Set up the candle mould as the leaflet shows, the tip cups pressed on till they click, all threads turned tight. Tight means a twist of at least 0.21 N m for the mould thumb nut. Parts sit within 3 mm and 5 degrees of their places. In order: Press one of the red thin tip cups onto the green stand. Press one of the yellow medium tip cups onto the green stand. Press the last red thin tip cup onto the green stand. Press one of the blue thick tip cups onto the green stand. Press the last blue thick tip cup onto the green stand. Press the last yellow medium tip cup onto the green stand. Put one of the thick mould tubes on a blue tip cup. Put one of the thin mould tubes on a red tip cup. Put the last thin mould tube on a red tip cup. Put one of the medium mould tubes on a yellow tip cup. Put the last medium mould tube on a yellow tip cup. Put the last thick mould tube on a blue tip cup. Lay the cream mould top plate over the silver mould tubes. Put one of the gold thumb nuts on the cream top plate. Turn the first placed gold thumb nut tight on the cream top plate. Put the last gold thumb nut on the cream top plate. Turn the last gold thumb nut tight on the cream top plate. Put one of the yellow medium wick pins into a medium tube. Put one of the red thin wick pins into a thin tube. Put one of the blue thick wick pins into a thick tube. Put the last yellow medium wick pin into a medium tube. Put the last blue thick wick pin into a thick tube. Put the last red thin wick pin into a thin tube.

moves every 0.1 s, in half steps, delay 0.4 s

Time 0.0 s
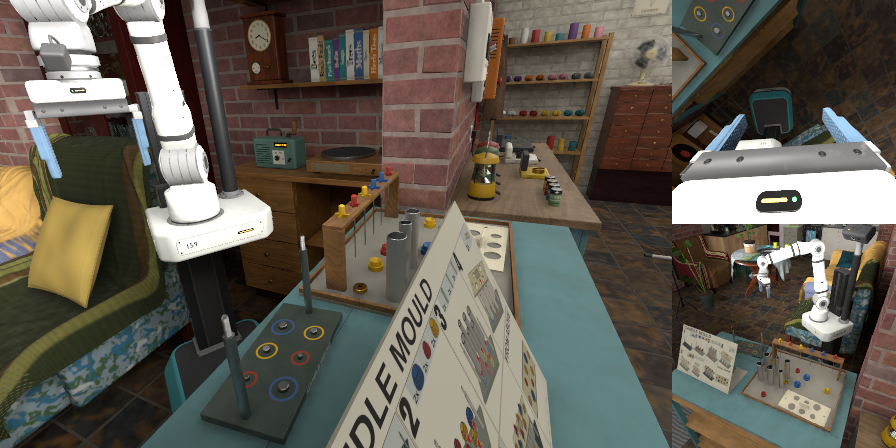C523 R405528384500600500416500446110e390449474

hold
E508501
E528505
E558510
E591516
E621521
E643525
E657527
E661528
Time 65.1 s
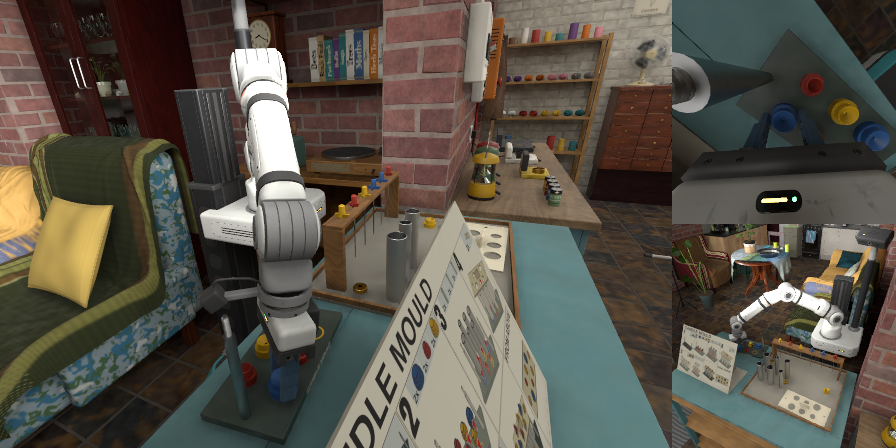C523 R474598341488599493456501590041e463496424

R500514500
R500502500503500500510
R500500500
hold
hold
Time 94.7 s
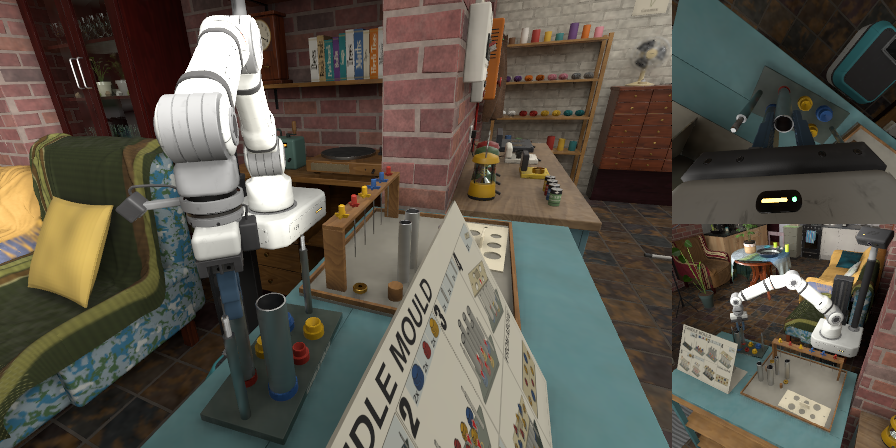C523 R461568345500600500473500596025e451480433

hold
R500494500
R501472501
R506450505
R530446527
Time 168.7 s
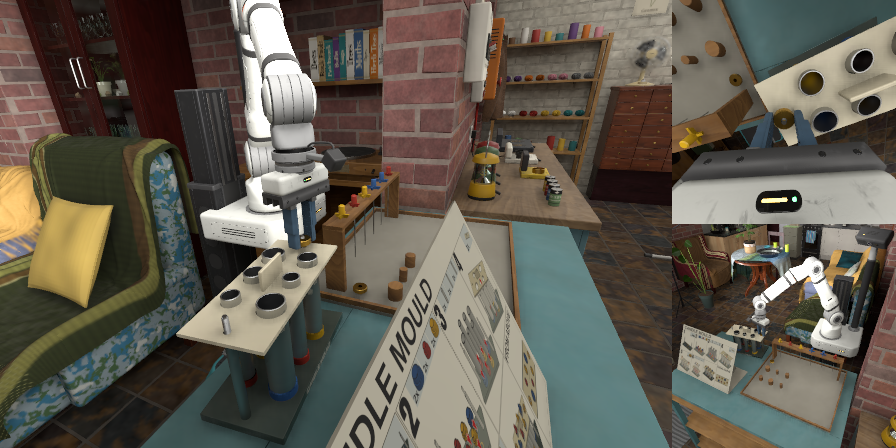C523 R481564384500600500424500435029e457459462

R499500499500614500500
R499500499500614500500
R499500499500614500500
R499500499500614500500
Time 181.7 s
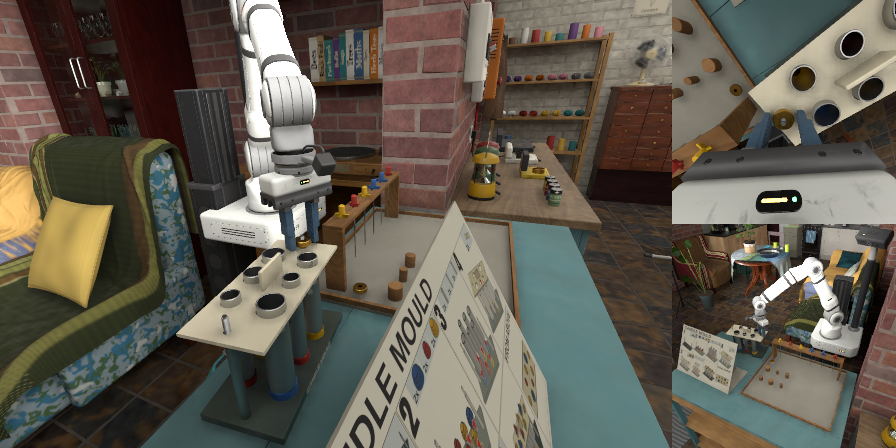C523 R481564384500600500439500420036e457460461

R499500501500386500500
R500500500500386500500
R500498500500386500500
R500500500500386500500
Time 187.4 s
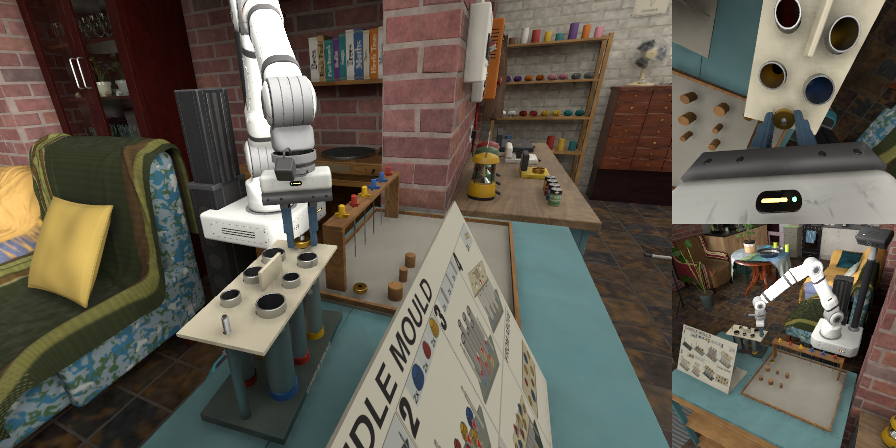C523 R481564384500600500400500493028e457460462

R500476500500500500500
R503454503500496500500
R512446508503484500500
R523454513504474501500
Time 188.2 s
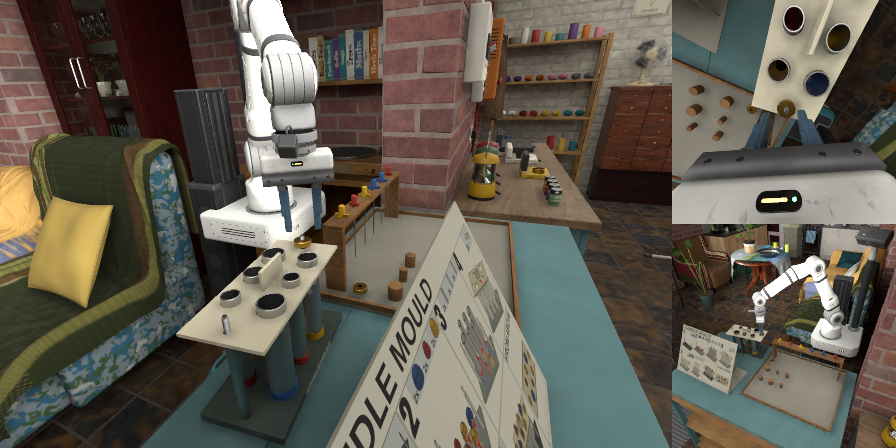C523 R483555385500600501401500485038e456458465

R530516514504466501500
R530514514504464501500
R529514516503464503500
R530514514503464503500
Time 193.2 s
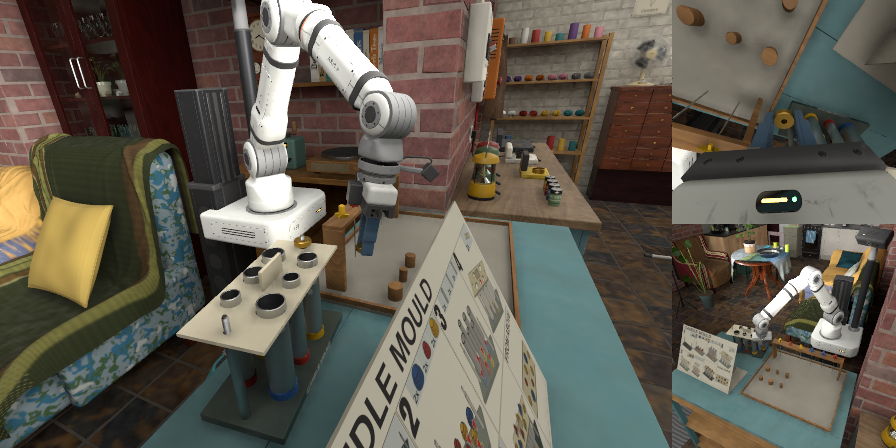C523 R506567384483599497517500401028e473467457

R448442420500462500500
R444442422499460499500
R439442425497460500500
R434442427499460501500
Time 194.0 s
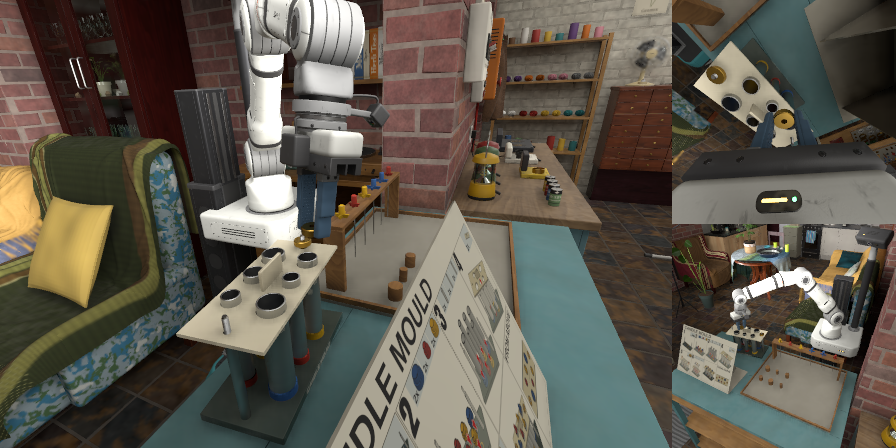C523 R485542350487599488568500426028e463472445

R439526445499468499500
R454566458499476499500
R473578476499486501500
R490566491499494501500
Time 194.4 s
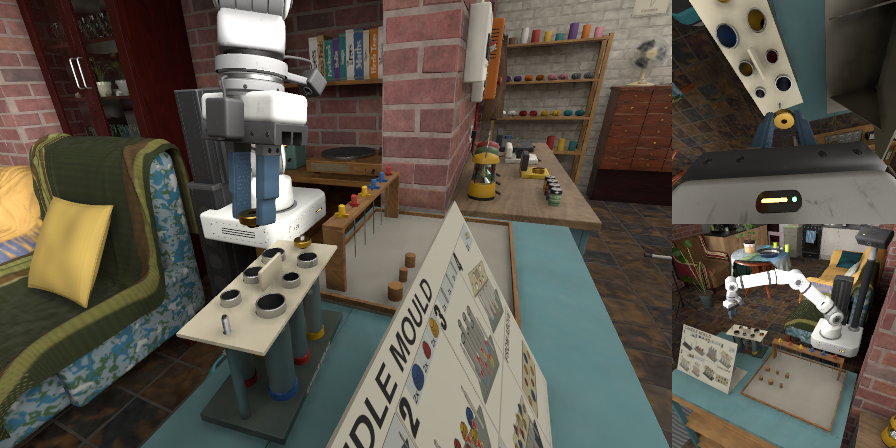C523 R470534336491599486585500448028e457479436

R500538500
hold
hold
hold
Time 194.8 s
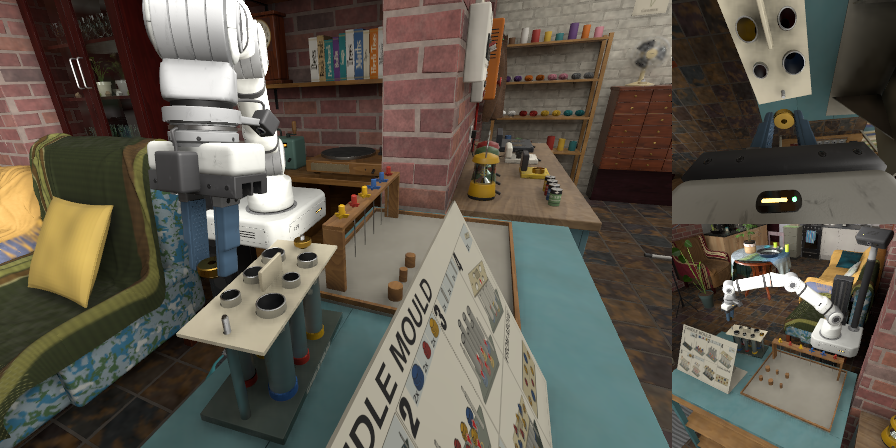C523 R463548330493598484591500458028e454483431

R500514500
R500528500
R500536500
R500532503
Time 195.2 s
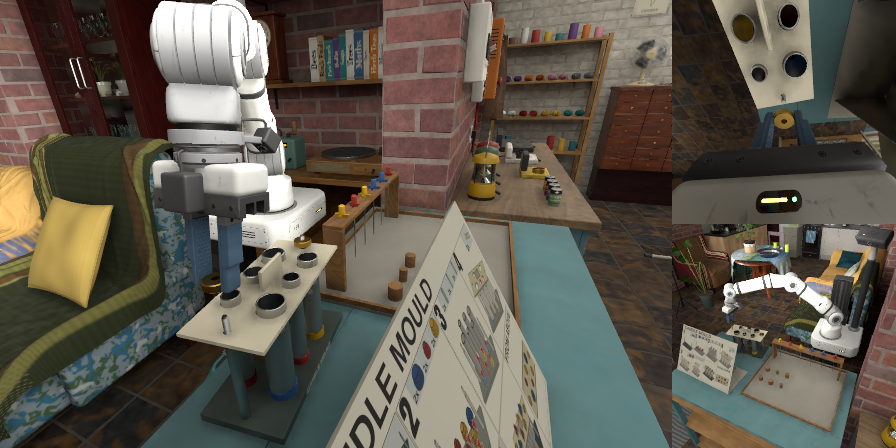C523 R463549330493598484591500458028e454483432

R500526503
R500520500
R500518500
R500516500
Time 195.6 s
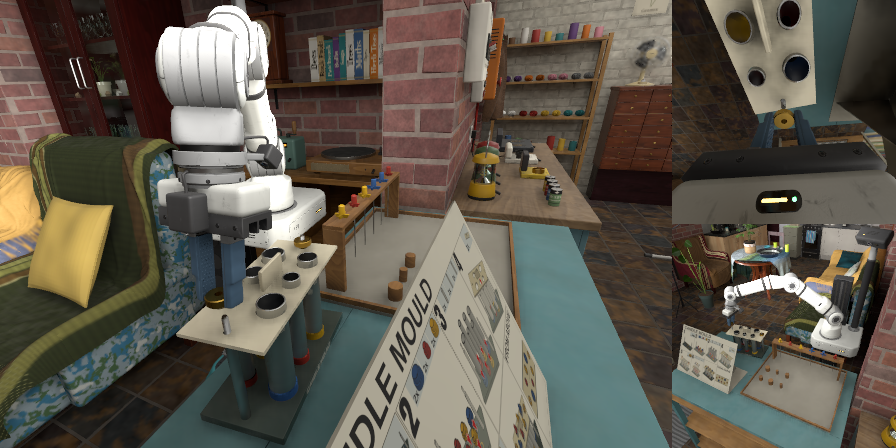C523 R463556330493598484591500458028e454484431

R500510500
hold
hold
hold
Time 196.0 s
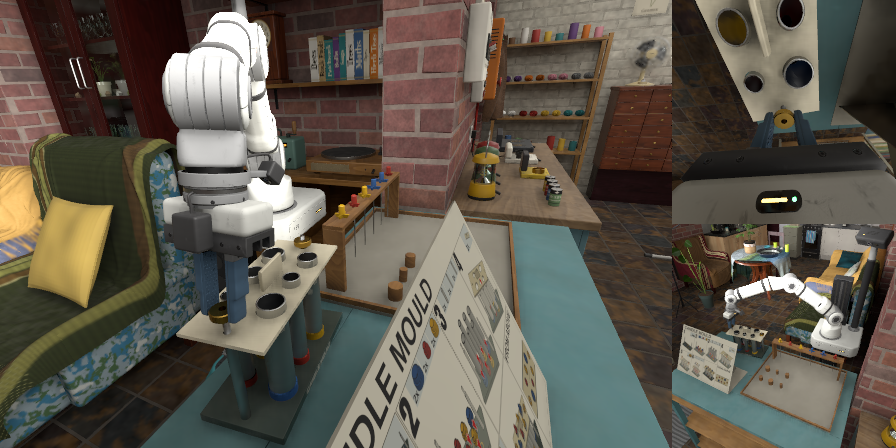C523 R464560331493598484591500458028e454484430

R499506501
R499514501500500500510
R500512500500500500508
hold
hold
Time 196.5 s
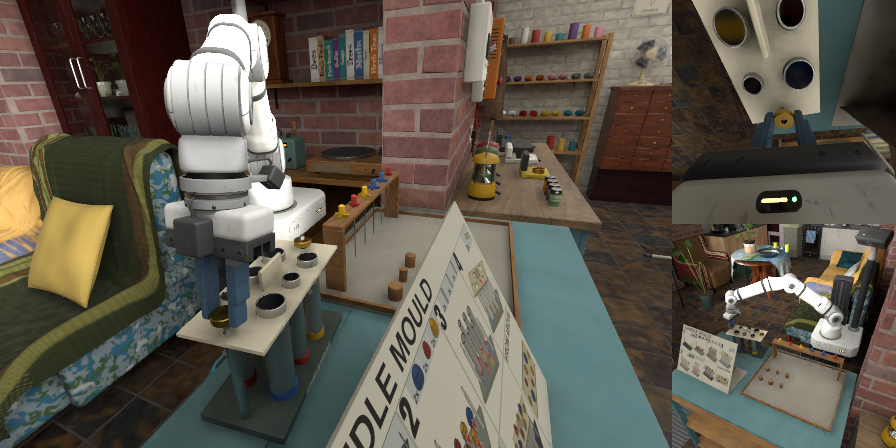C523 R464561331493598484591500458028e454484430

hold
R500500500504500498500
R500500500510500495500
R500502500511500494500
R500502500511498494500
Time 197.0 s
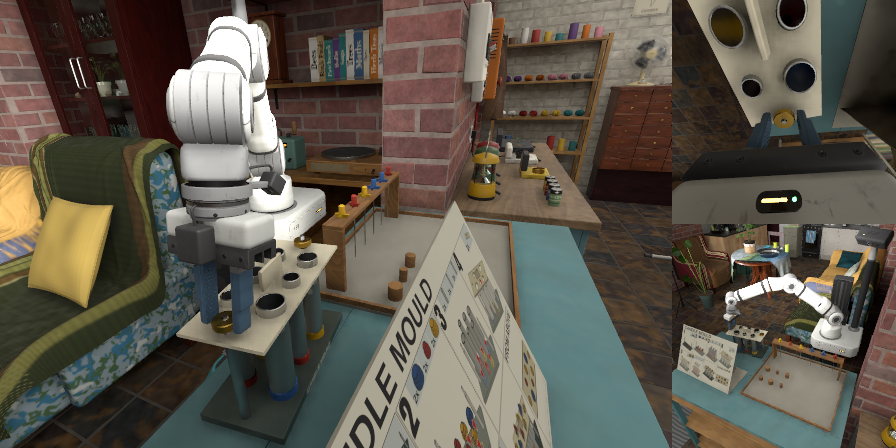C523 R464563331493598484591500458036e454485430

R499502501513500495500
R499502501513500495500
R500502500511500494500
R500500500510500495500
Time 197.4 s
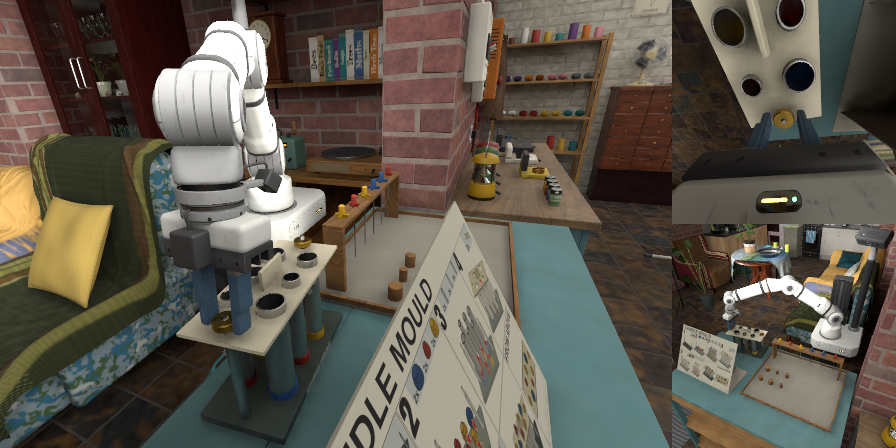C523 R464563331496600491591500459036e453489427

hold
hold
hold
R500500500500468500500
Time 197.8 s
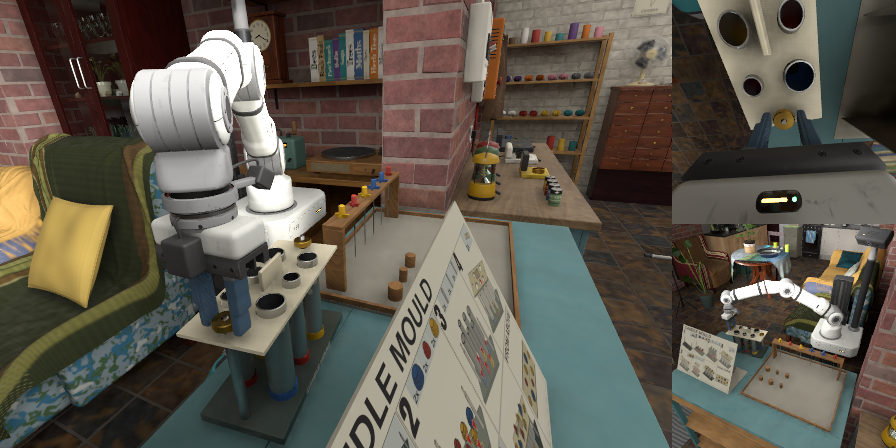C523 R463563331500600499591500459036e453494423

R500500500500442500487
R500500500500454500500
hold
hold
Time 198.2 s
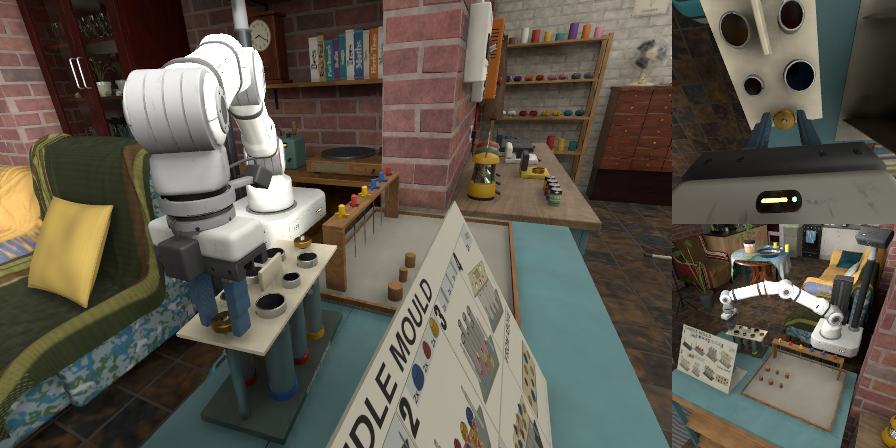C523 R463563331500600500594500466036e453495423

hold
hold
R500500500500546500500
R500500500500590500500
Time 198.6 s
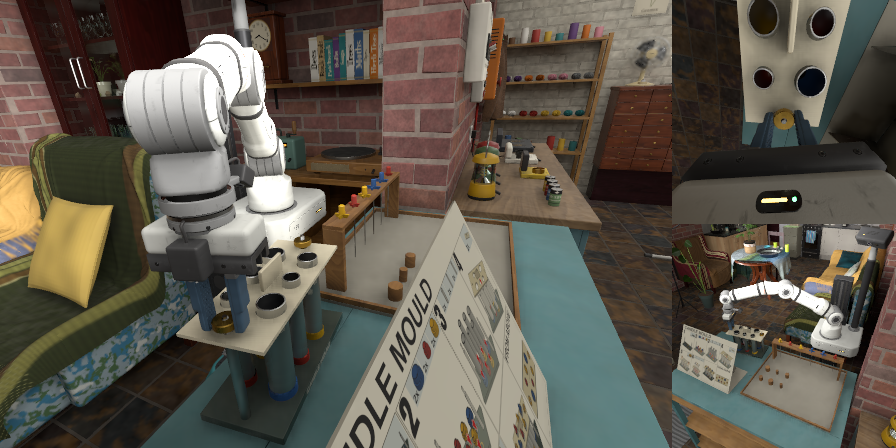C523 R464563331500600500599500486029e453495423

R500500500500612500500
R500500500500614500500
R500500500500614500500
R500500500500614500500
R500500500501614499500
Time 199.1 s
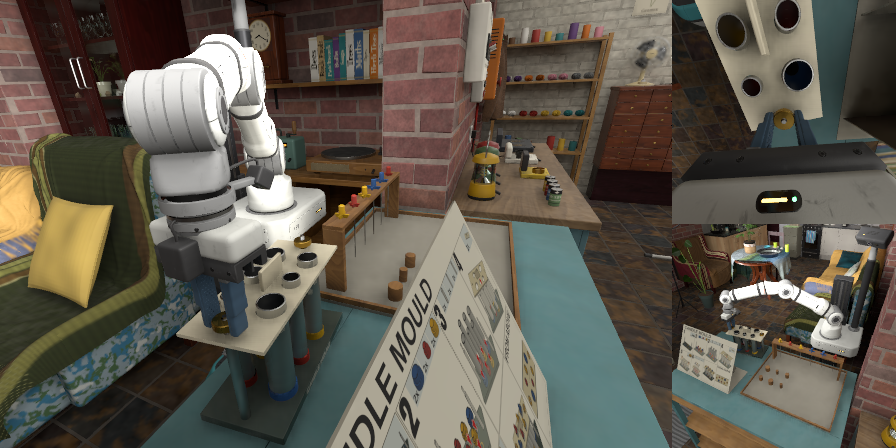C523 R464563331500600500579500439029e453495423

R500500500501614499500
R500500500500614500500
R500500500500614500500
R500500500500614500500
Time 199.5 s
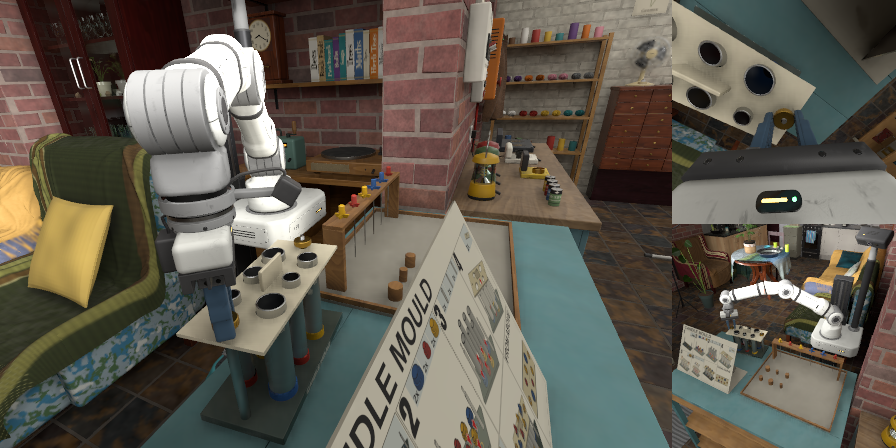C523 R463563331500600500509500400029e453495423

R500500500500614500500
R500500500500614500500
R500500500500614500500
R500500500501614499500
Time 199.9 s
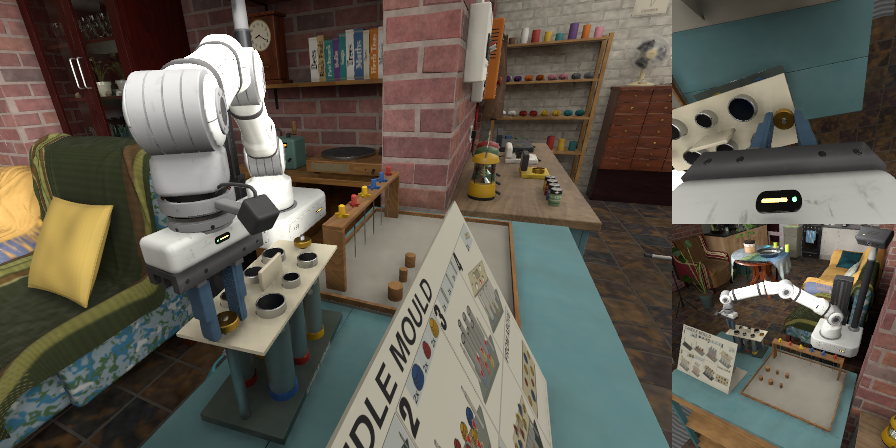C523 R464564331500600500433500426029e453495423

R500500500501614499500
R500500500500614500500
R499500499500614500500
R499500499500614500500
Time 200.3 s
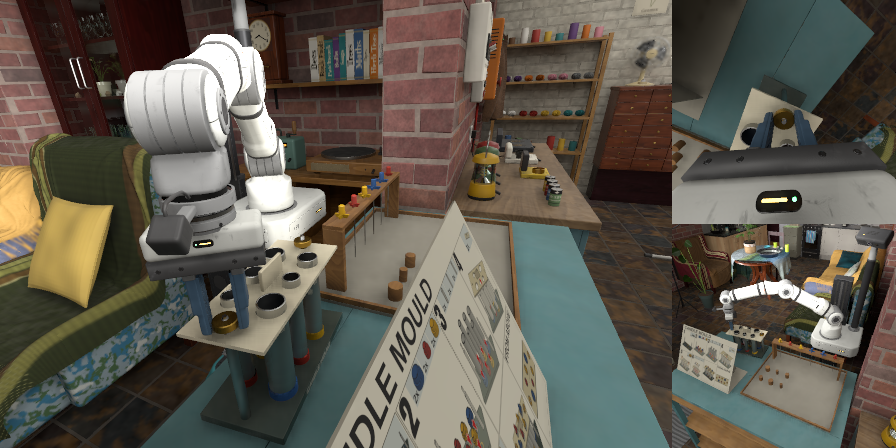C523 R464564331500600500400500499029e453495423

R499500499500614500500
R499500499500614500500
R499500499500614500500
R499500499500614500500
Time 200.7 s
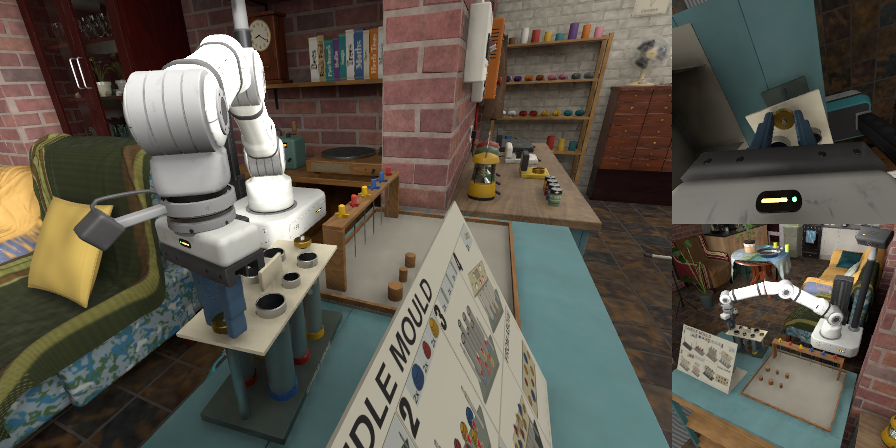C523 R464564331500600500431500573029e453495423

R499500499500614500500
R500500500500614500500
R500500500500614500500
R500500500500614500500
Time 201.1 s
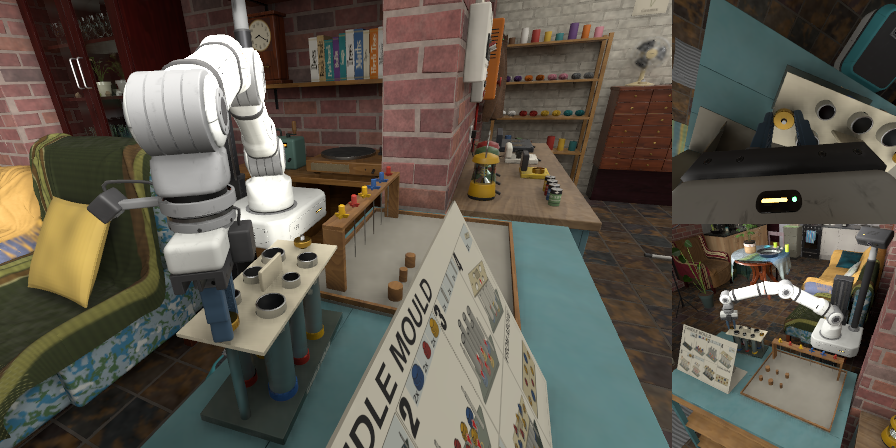C523 R464564331500600500506500600029e453495423

R500500500500606500510
R500500500500568500508
hold
R500500500500504500500
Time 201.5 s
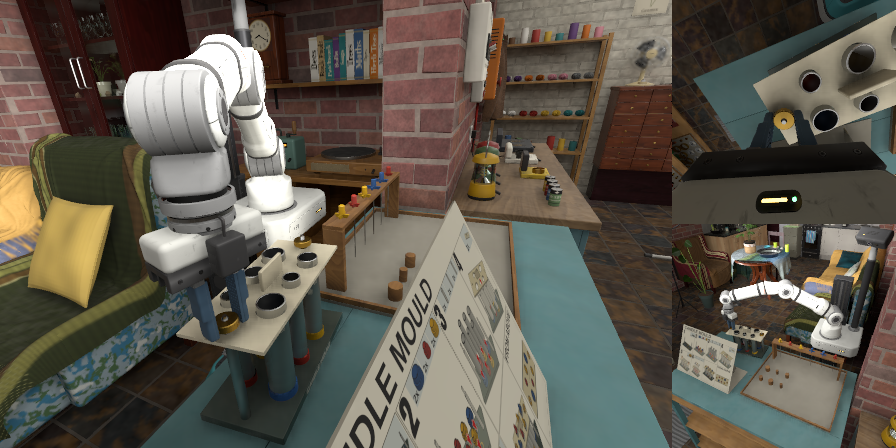C523 R464564331500600500578500563029e453495423

hold
hold
R499500501500454500500
R499500501500408500500
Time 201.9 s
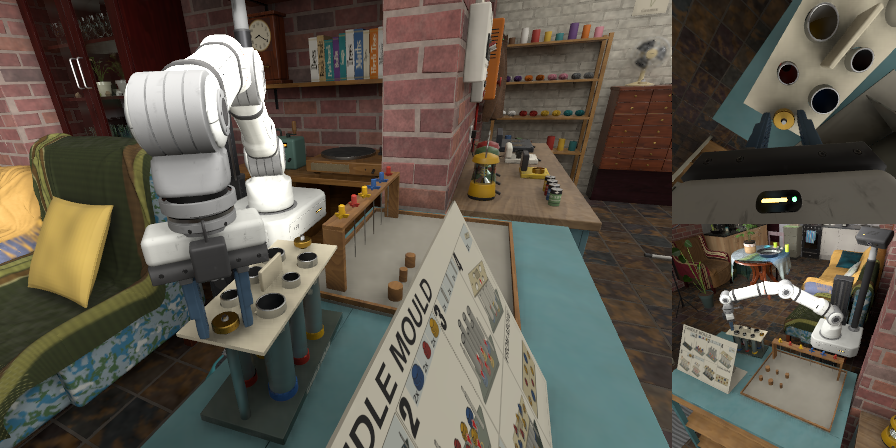C523 R464564331500600500593500537037e453495423

R500498500500388500500
R500498500500386500500
R500500500500386500500
R500500500500386500500
R500500500500386500500
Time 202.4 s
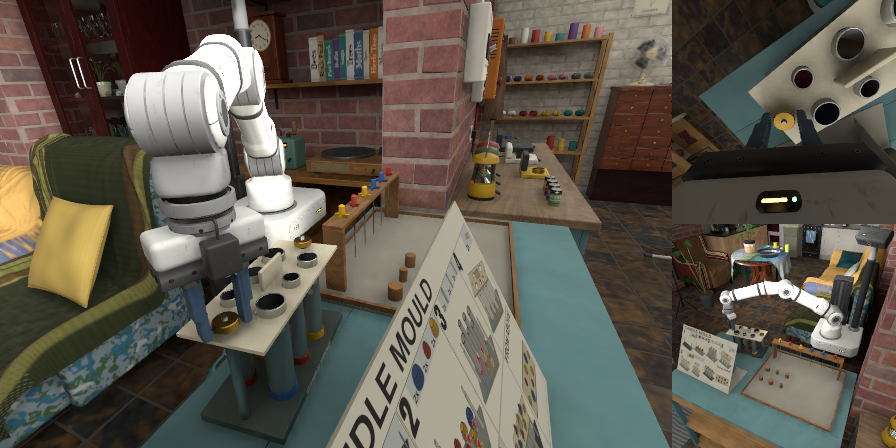C523 R463564331500600500562500578037e453495423

R500498500500386500500
R500498500500386500500
R500498500500386500500
R500500500500386500500
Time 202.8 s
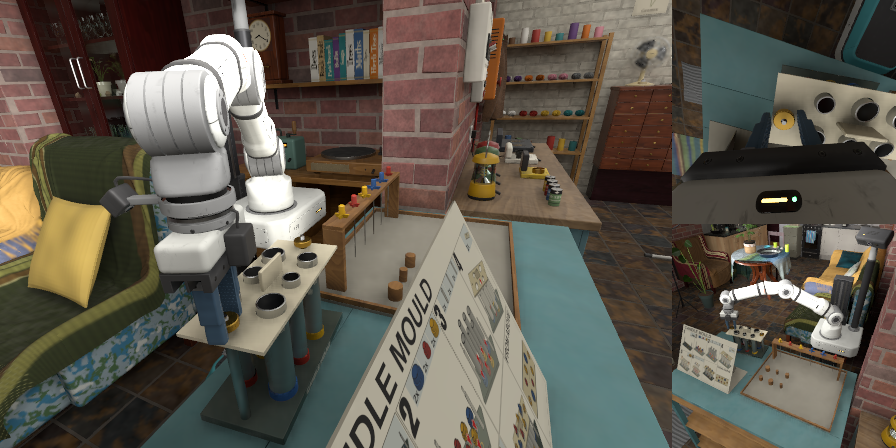C523 R464564331500600500485500599037e453495423

R500500500500386500500
R500500500500386500500
R500500500500386500500
R499500501500386500500
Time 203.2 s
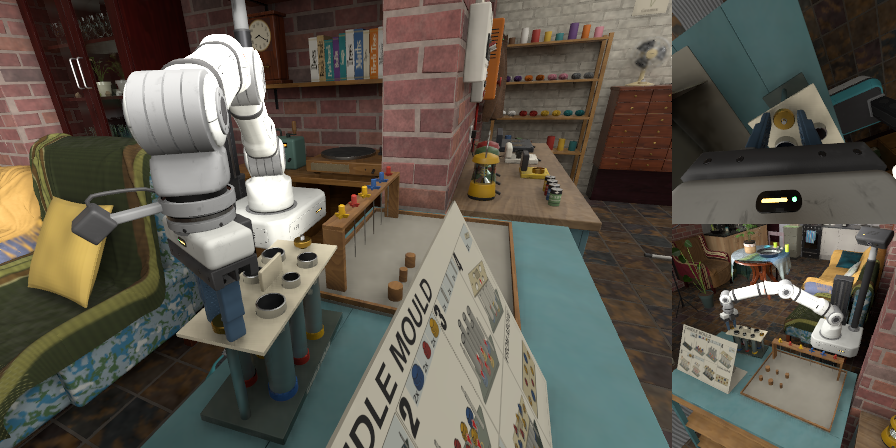C523 R464564331500600500417500556037e453495423

R499500501500386500500
R500498500500388500500
R500500500499388501500
R500500500499386501500
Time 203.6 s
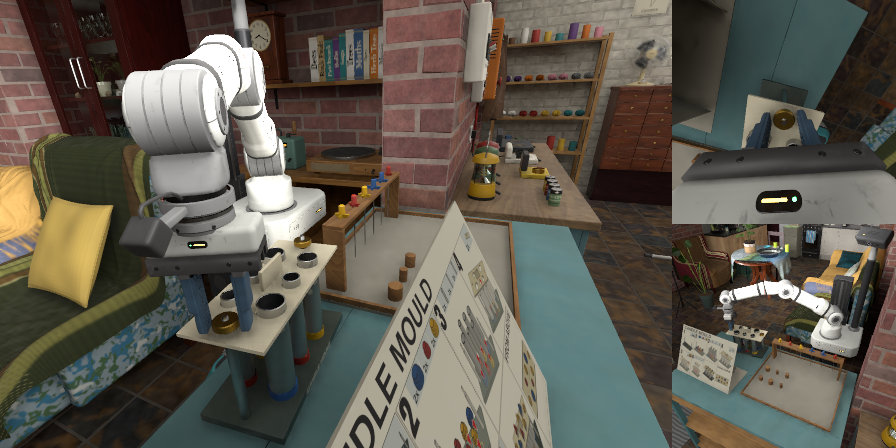C523 R464564331500600500403500477037e453495423

R500498500500386500500
R500498500500386500500
R500500500500386500500
R500500500500386500500
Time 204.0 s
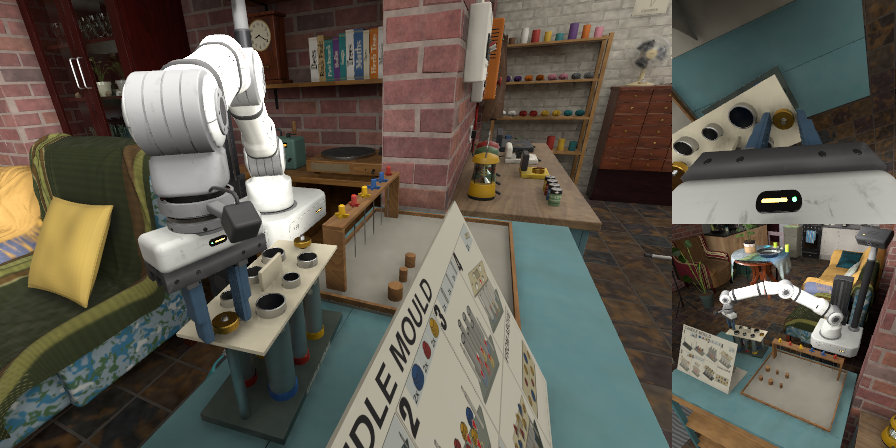C523 R463564331500600500450500413037e453495423

R500500500500386500500
R500500500500386500500
R500498500500386500500
R500498500499386499500
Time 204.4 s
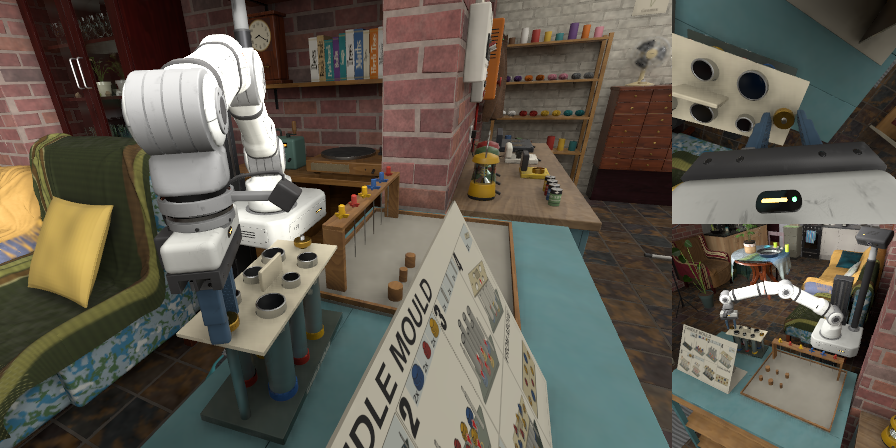C523 R464563331500600500530500405037e453495422

R500500500499394499500
R499500501500432500500
R500500500500474500500
R500500500500496500500
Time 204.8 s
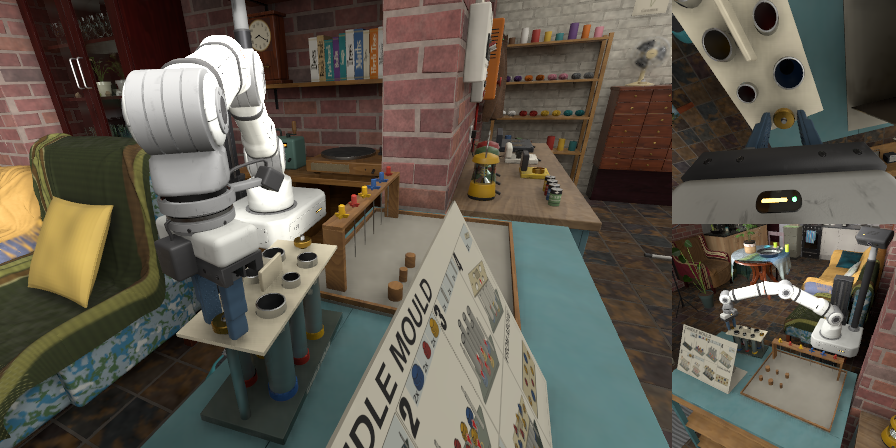C523 R464563330500600500590500457037e453495422

R500500500500500500487
hold
R500500500
hold
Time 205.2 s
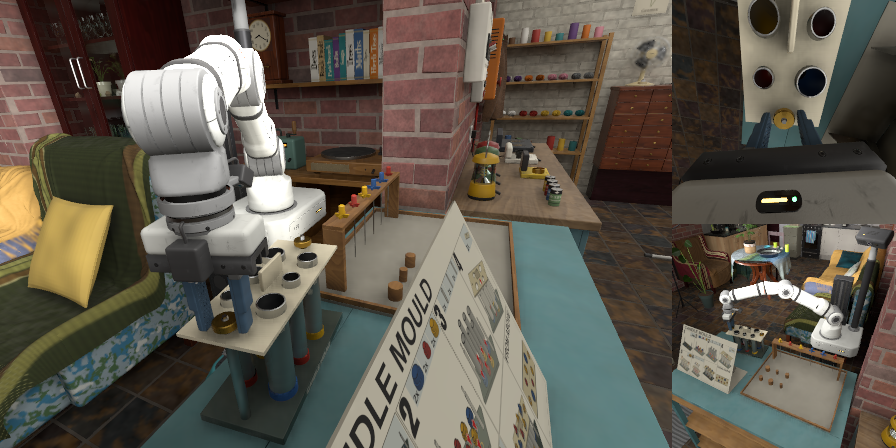C523 R463563331500600500599500486037e453495423

hold
hold
R499498501500500500494
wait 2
R499498501500546500500
R499498501500592500500
R500498500500612500500
R500498500500614500500
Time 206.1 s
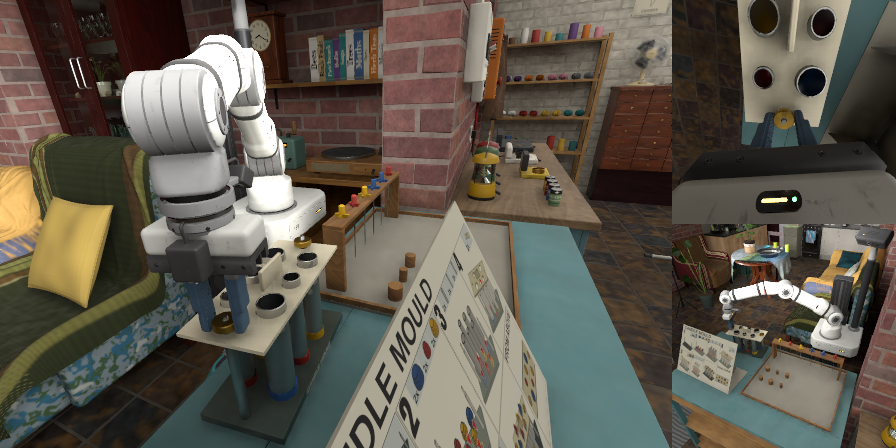C523 R464564330500600500599500486029e453495423

R500498500500614500500
R500498500500614500500
R500498500500614500500
R500498500500614500500
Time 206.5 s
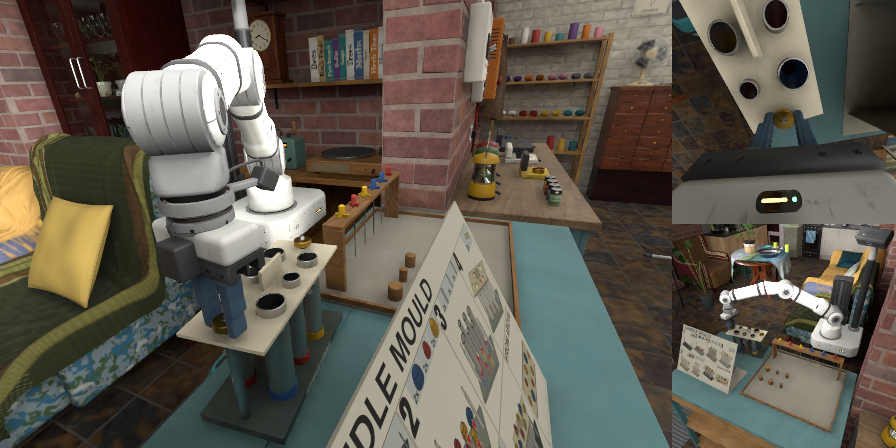C523 R463564331500600500573500431029e453495423

R500498500500614500500
R500498500500614500500
R500498500500614500500
R500498500501614499500
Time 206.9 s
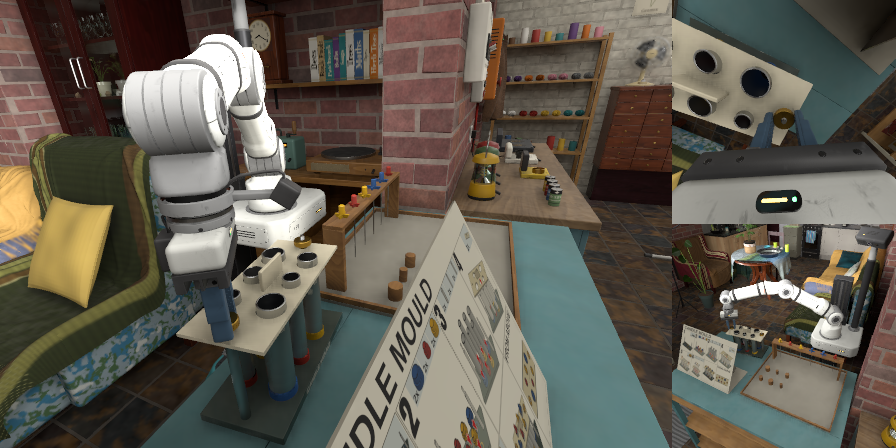C523 R463564331500600500499500400029e453495423

R500498500501614499500
R500498500500614500500
R499500499500614500500
R499500499500614500500
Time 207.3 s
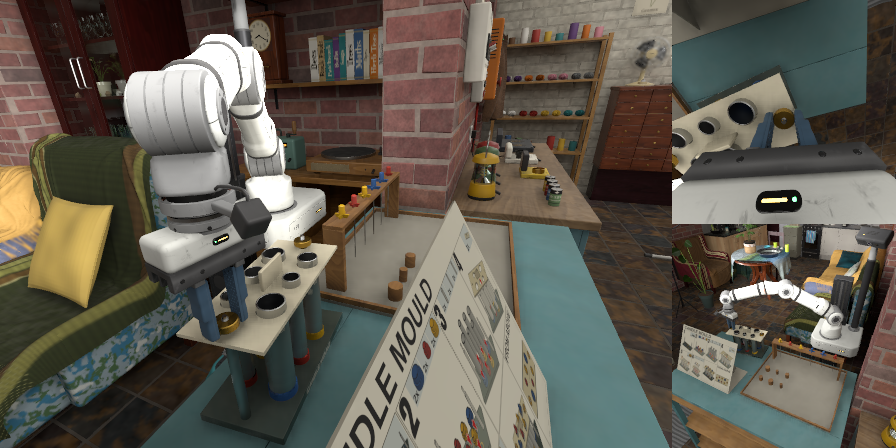C523 R463564331500600500426500433029e453495423

R499500499500614500500
R499500499500614500500
R499500499500614500500
R499500499500614500500
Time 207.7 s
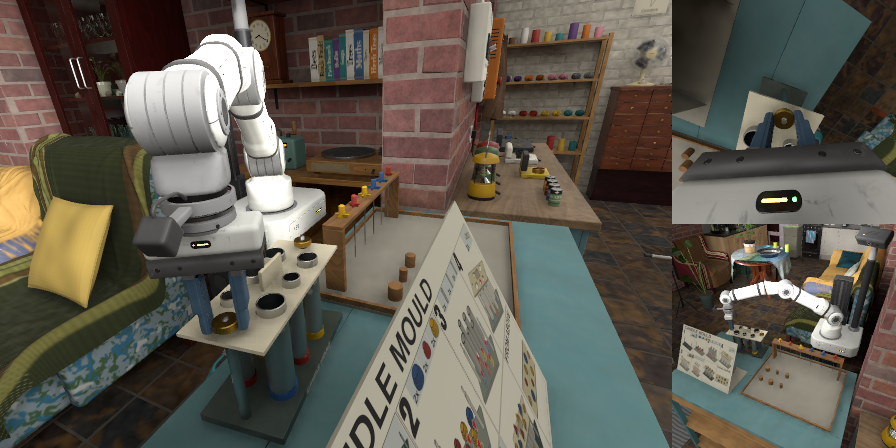C523 R464564331500600500400500509029e453495423

R499500499500614500500
R499500499500614500500
R499500499500614500500
R499500499500616500500
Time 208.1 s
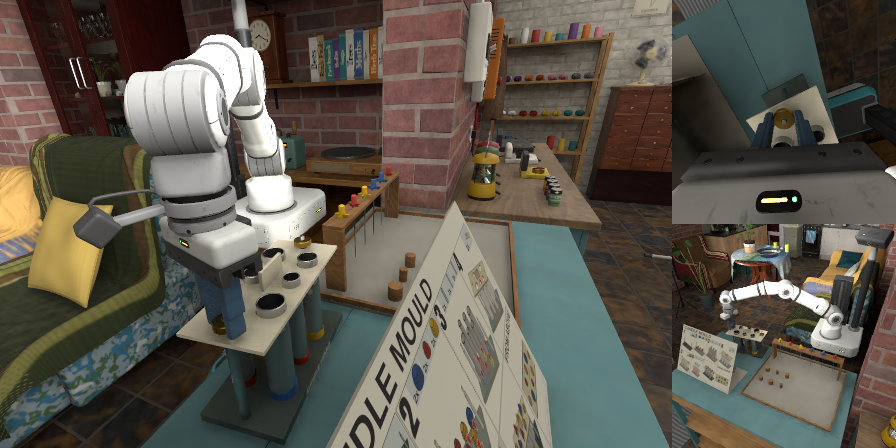C523 R464564331500600500439500579029e453495423

R497500500500614500500
R497500500500614500500
R497500500500614500500
R499500501500608500510
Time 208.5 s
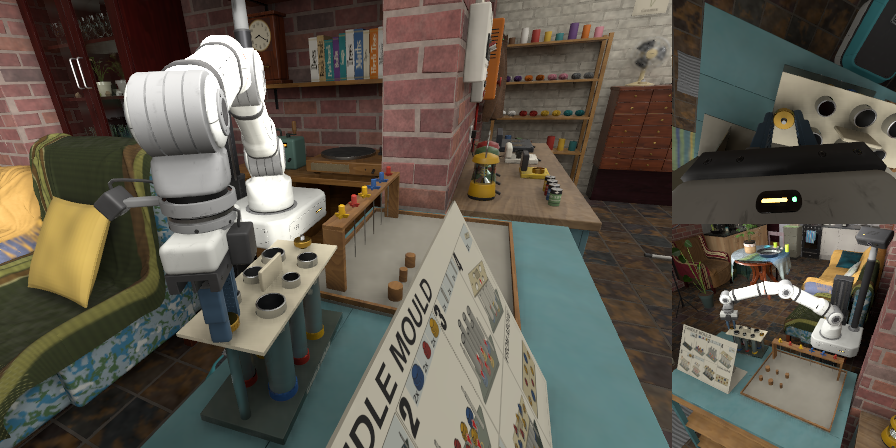C523 R464564331500600500516500599029e453495423

R499500501500568500508
R499500501500526500500
hold
hold
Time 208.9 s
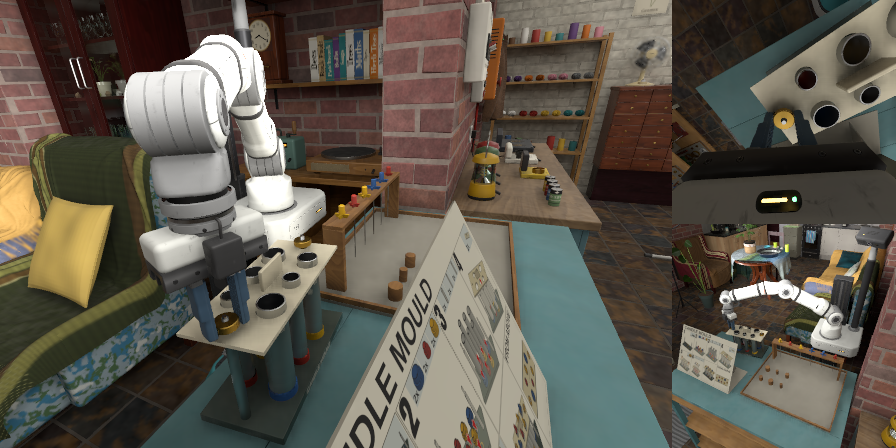C523 R464564330500600500583500555029e453495423

hold
R500498500500454500500
R500498500500408500500
R500500500500388500500
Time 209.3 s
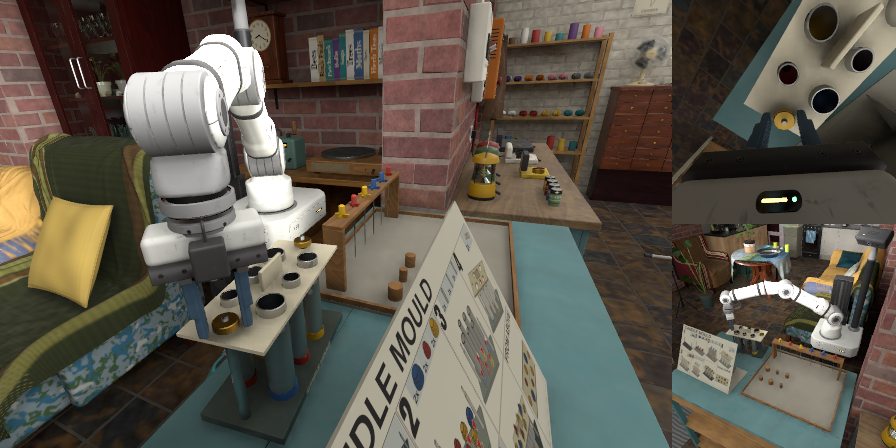C523 R463564331500600500593500537037e453495423

R500500500500388500500
R500500500500386500500
R500500500500386500500
R500500500500386500500
